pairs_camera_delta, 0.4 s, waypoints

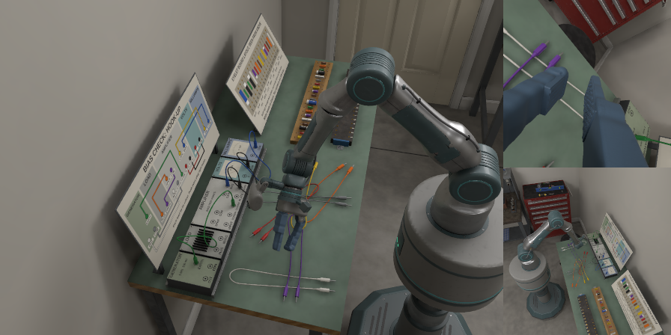R 78 230 1420, -23 97 -5, -90 -23 -38, 24. Base. Camera 1328, -5 -68 -73

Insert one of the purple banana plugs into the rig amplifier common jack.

position x=+14 y=+65 z=-15 rotation rx=-12.8 ry=+12.7 rz=-2.7 grip=+8
